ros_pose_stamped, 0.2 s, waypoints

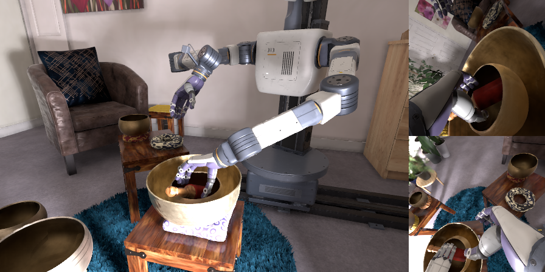R 593 -126 589, 54 45 -71, 17 -88 -44, 77, tips 15 1 124, 21 92 125, 4 93 125, -13 93 122, -27 91 109. L 700 41 391, 33 -19 -93, 0 98 -20, 67, tips 15 -6 124, 21 -88 126, 4 -88 126, -12 -87 122, -27 -90 109. Base. Camera 1132 498 781, -68 -65 -33, -69 72 -1
right_pose: {position: {x: 0.5929, y: -0.1256, z: 0.5894}, orientation: {x: -0.924, y: -0.012, z: -0.297, w: 0.242}}
right_gripper: {position: 0.0766}
right_thumb: {thumb_x: 0.0151, thumb_y: 0.0009, thumb_z: 0.1242}
right_index: {index_x: 0.0214, index_y: 0.0925, index_z: 0.1252}
right_middle: {middle_x: 0.0039, middle_y: 0.0926, middle_z: 0.1252}
right_ring: {ring_x: -0.0125, ring_y: 0.0928, ring_z: 0.1220}
right_little: {little_x: -0.0266, little_y: 0.0908, little_z: 0.1086}
left_pose: {position: {x: 0.6999, y: 0.0411, z: 0.3909}, orientation: {x: -0.015, y: 0.981, z: -0.097, w: 0.166}}
left_gripper: {position: 0.0670}
left_thumb: {thumb_x: 0.0151, thumb_y: -0.0057, thumb_z: 0.1244}
left_index: {index_x: 0.0211, index_y: -0.0877, index_z: 0.1256}
left_middle: {middle_x: 0.0039, middle_y: -0.0877, middle_z: 0.1255}
left_ring: {ring_x: -0.0123, ring_y: -0.0874, ring_z: 0.1216}
left_little: {little_x: -0.0272, little_y: -0.0899, little_z: 0.1089}
base: {forward: 0.0000, left: 0.0000, turn_left: 0.000}

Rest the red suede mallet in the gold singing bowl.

right_pose: {position: {x: 0.5928, y: -0.1255, z: 0.5896}, orientation: {x: -0.924, y: -0.011, z: -0.297, w: 0.242}}
right_gripper: {position: 0.0767}
right_thumb: {thumb_x: 0.0151, thumb_y: 0.0005, thumb_z: 0.1243}
right_index: {index_x: 0.0212, index_y: 0.0930, index_z: 0.1255}
right_middle: {middle_x: 0.0039, middle_y: 0.0930, middle_z: 0.1256}
right_ring: {ring_x: -0.0125, ring_y: 0.0926, ring_z: 0.1220}
right_little: {little_x: -0.0274, little_y: 0.0938, little_z: 0.1073}
left_pose: {position: {x: 0.6880, y: 0.0477, z: 0.4309}, orientation: {x: -0.015, y: 0.981, z: -0.098, w: 0.165}}
left_gripper: {position: 0.0668}
left_thumb: {thumb_x: 0.0154, thumb_y: -0.0063, thumb_z: 0.1244}
left_index: {index_x: 0.0211, index_y: -0.0879, index_z: 0.1256}
left_middle: {middle_x: 0.0039, middle_y: -0.0881, middle_z: 0.1255}
left_ring: {ring_x: -0.0122, ring_y: -0.0876, ring_z: 0.1216}
left_little: {little_x: -0.0272, little_y: -0.0900, little_z: 0.1093}
base: {forward: -0.0001, left: 0.0001, turn_left: 0.000}
